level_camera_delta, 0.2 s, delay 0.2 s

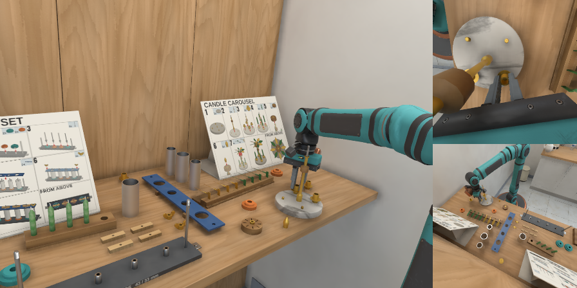R 312 468 1012, -3 100 -5, -85 0 53, 17. Camera 517, 3 32 95, 100 -8 0

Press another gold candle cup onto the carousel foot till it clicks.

R500501501499500499483
